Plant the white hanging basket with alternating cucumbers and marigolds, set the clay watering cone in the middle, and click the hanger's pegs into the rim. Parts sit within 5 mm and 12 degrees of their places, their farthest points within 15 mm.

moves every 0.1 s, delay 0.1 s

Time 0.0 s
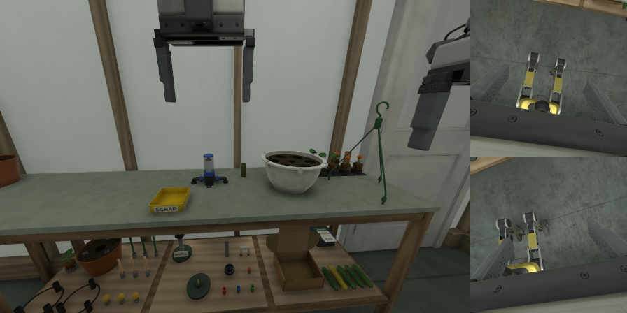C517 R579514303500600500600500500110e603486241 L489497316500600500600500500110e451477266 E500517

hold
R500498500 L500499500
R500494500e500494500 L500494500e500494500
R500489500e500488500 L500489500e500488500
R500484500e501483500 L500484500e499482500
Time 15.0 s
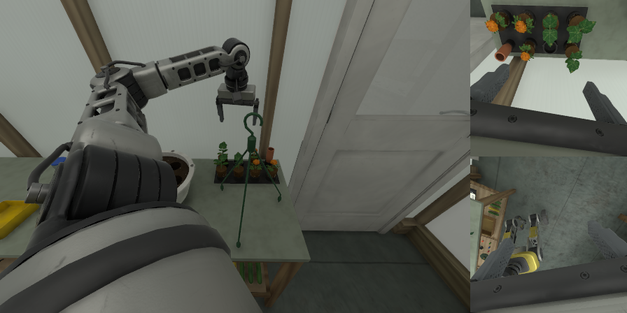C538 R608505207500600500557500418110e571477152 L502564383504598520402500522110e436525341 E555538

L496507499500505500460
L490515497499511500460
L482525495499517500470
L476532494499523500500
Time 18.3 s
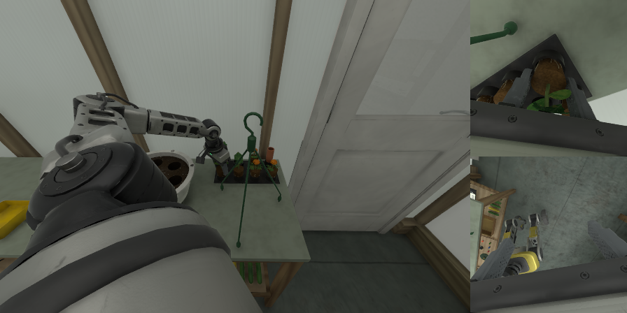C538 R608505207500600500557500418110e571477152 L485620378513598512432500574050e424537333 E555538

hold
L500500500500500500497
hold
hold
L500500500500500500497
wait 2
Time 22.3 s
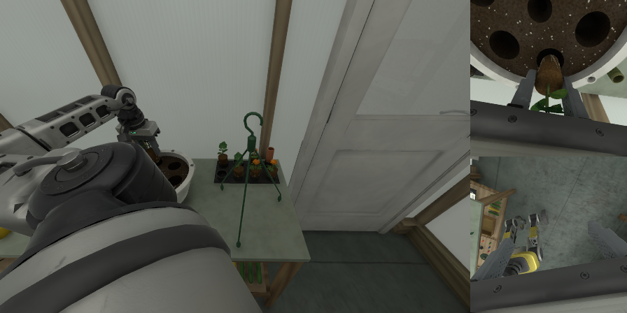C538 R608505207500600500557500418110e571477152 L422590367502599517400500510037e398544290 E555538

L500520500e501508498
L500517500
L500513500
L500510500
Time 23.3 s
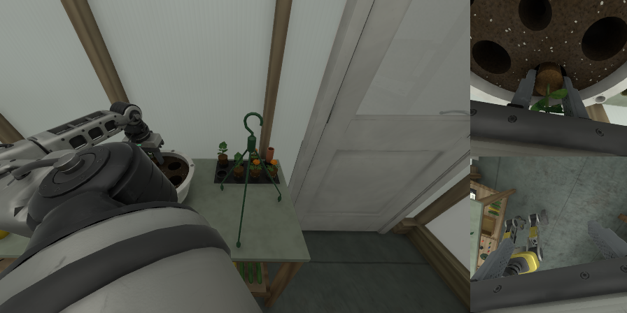C538 R608505207500600500557500418110e571477152 L422599368502598517400500509037e398547290 E555538

hold
hold
hold
hold
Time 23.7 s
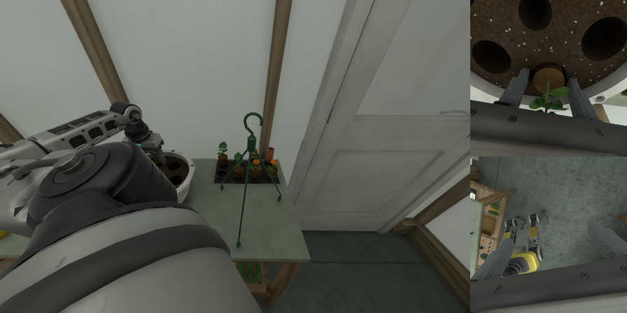C538 R608505207500600500557500418110e571477152 L422599368502598517400500509056e398547290 E555538

hold
hold
L500491500500500500503
L501480500
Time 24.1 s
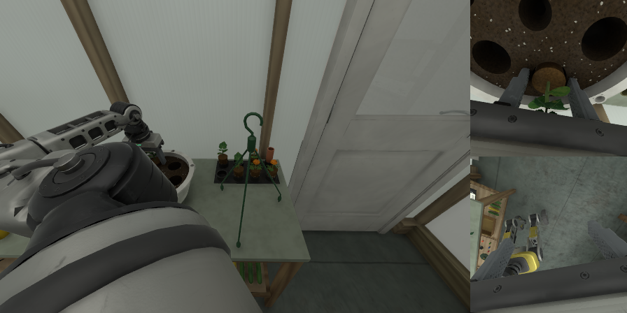C538 R608505207500600500557500418110e571477152 L422599368502599517400500509058e398546290 E555538

L503466500500501500500e499493502
L507456501500504500500e500491507
L523455503500510500500e502490515
L540462504500518500500e506489526
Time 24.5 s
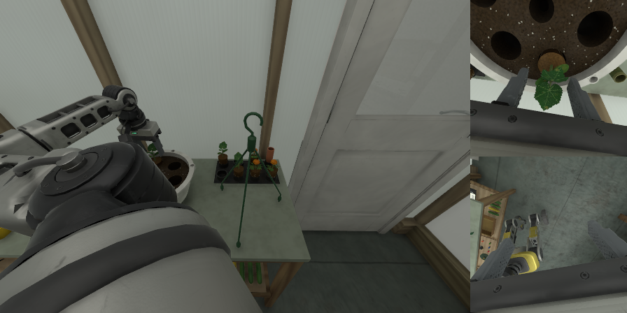C538 R608505207500600500557500418110e571477152 L425583368503598518401500514059e398542293 E555538

L554481505500524500500e510493532
L561499506500527500500e512498533
L564508507500528500500e516496537
L564511507500528500500e518495537
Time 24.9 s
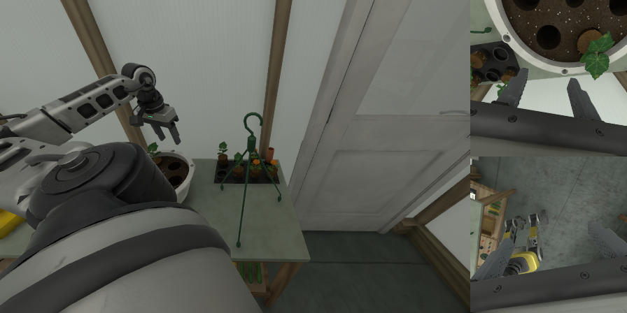C538 R608505207500600500557500418110e571477152 L448577370508598515412500548059e403540308 E555538

L564512506500528500500e522492539
L564512505500528499500e525492538
L563512505500528499500e531493539
L563511506500529499500
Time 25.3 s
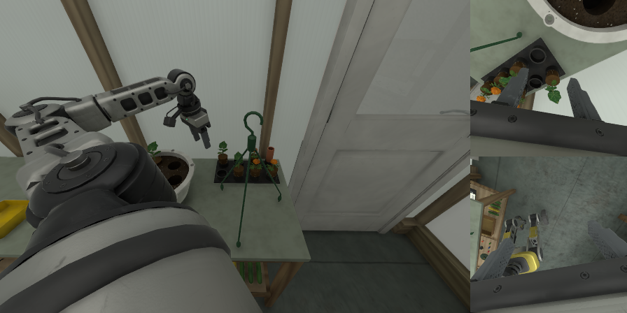C538 R608504207500600500557500418110e571477152 L476582373514599510440500580059e415536325 E555538

L563512506500528500500
L563512506500528500500
L562511506500528499500
L560513505501527499500
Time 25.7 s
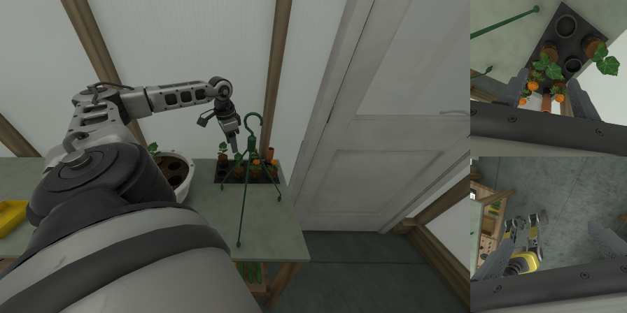C538 R608505207500600500557500418110e571477152 L504587375517599503480500598059e434533340 E555538

L549521504501522500500
L534528503500515500500
L517526503500508499500
L505520501
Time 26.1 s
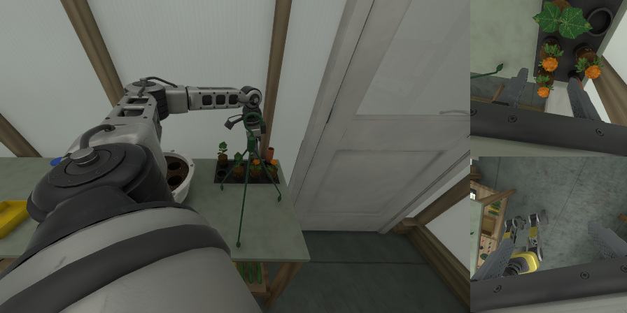C538 R608505207500600500557500418110e571477152 L523597377517599498509501600059e450534347 E555538

L499510500
L499503500
hold
hold
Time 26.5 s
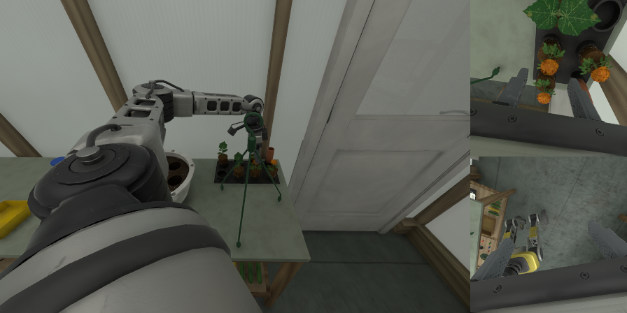C538 R608505207500600500557500418110e571477152 L523601377518598498510500600059e450534347 E555538

L499507500
L498515499e502499502
L499524499
L500529500
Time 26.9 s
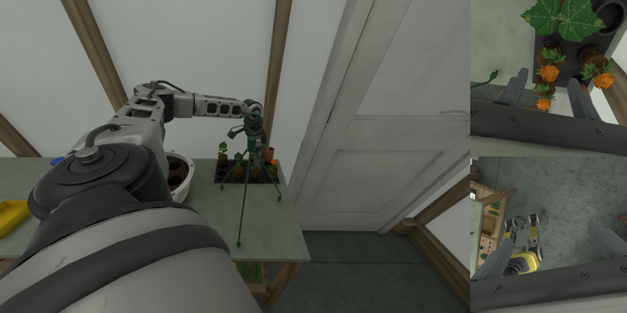C538 R608505207500600500557500418110e571477152 L523607377518598498509500600059e451534347 E555538

L499529500
L499524500
L500518500
L500513500
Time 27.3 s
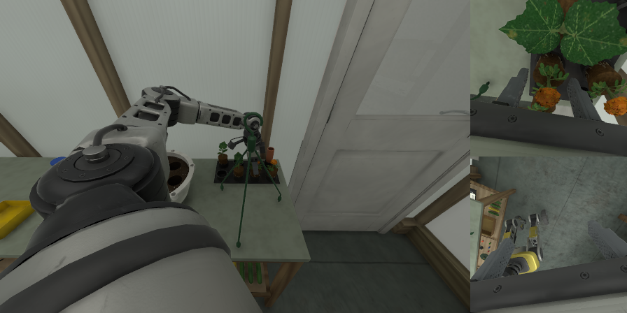C538 R608505207500600500557500418110e571477152 L523618377517598498510500600059e453537347 E555538

L500507500
hold
hold
hold
L500500500500500500497
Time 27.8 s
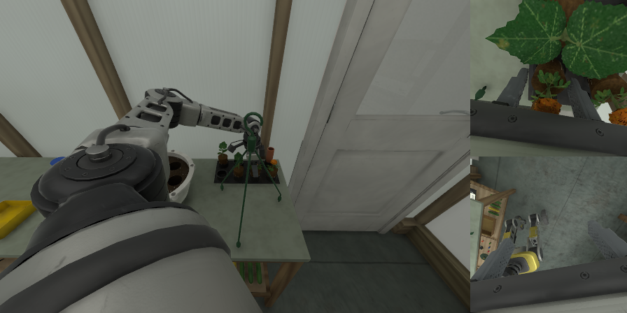C538 R608505207500600500557500418110e571477152 L523619377517598498510500600059e454538347 E555538

L500500500500500500496
L500500500500500500497
hold
L500500500500500500497
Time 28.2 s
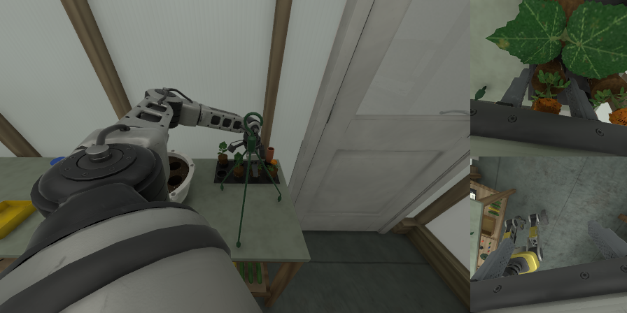C538 R608505207500600500557500418110e571477152 L523619377517598498509500600053e454538347 E555538

hold
L500500500500500500497
hold
L500500500500500500497
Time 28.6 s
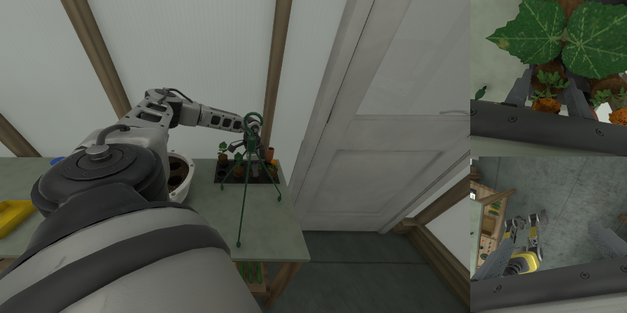C538 R608505207500600500557500418110e571477152 L523619377517598498509500600047e454538347 E555538

hold
hold
L500500500500500500497
hold
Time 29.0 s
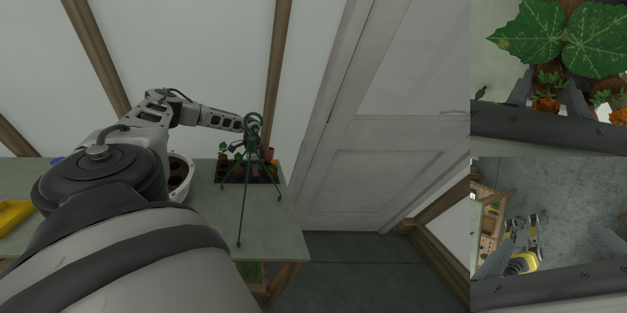C538 R608505207500600500557500418110e571477152 L523619377517598498509500600043e454538347 E555538

hold
L500500500500500500497
hold
hold
L500490500500500500497
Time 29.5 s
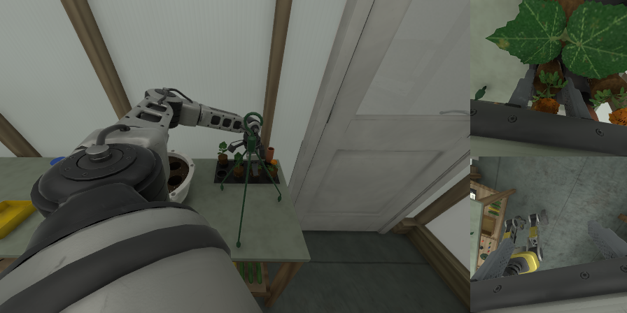C538 R608505207500600500557500418110e571477152 L523619377517598498509500600041e454538347 E555538

L500479500
L500464500
L499452500
L492443499500498500497
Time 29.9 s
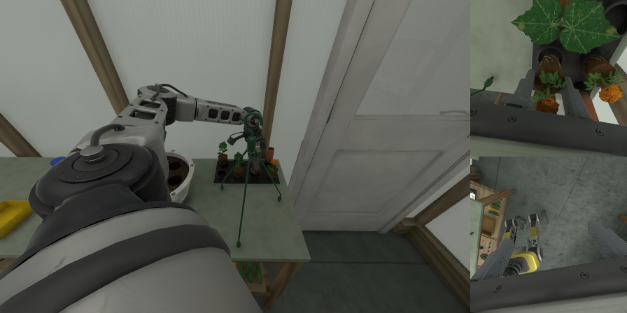C538 R608505207500600500557500418110e571477152 L523605377518598498509500600039e450534347 E555538

L481442497500496500496
L465451494500492500508
L451464491500489501508
L441478490499487501500
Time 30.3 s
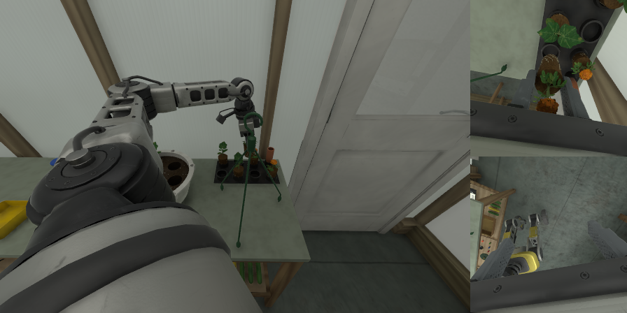C538 R608505207500600500557500418110e571477152 L508584374518598501498499600037e435532341 E555538

L437488490499486500500
L436493489499486500500e453513461
L436493489500486500500e459514460
L436493489500486501500e463514457
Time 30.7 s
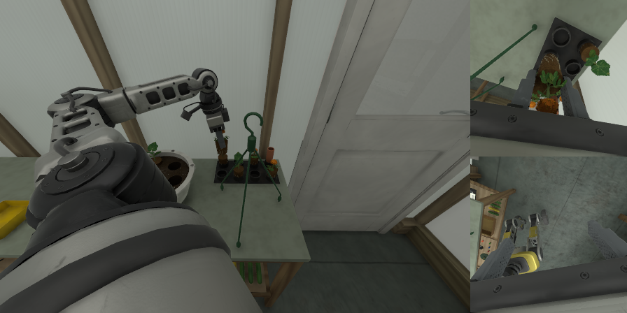C538 R608505207500600500557500418110e571477152 L481579370518598505477500597037e414537325 E555538

L435493489499485501500e469512457
L435493489499485500500e473512455
L437495490500486500500e479509458
L446506491500489501500e484506463
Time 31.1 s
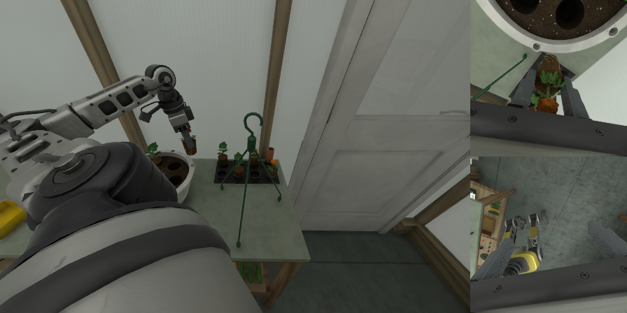C538 R608505207500600500557500418110e571477152 L453576365516598508457500590037e403542305 E555538

L459517493500491501500e489506469
L477520497e495507482
L492518499500498500500
L499511500
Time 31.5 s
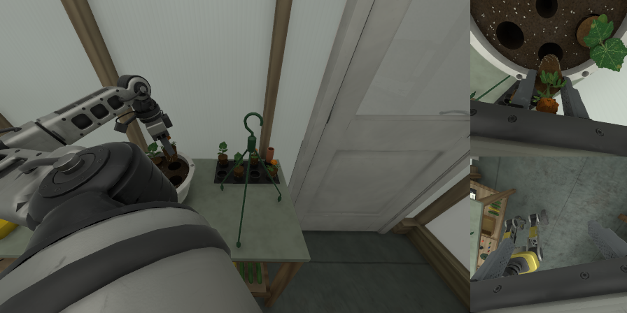C538 R608505207500600500557500418110e571477152 L442584363515598509449500586037e400545296 E555538

hold
L501500500
hold
L500501500
L500507500
L500514500
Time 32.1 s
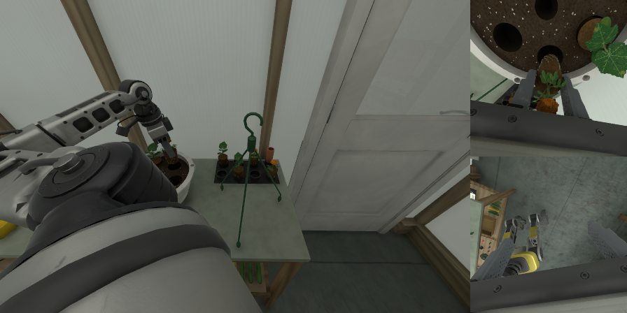C538 R608505207500600500557500418110e571477152 L442585363515598509449500586037e399545296 E555538

L500520500
L500522500
L500520500e500506497
L500517499
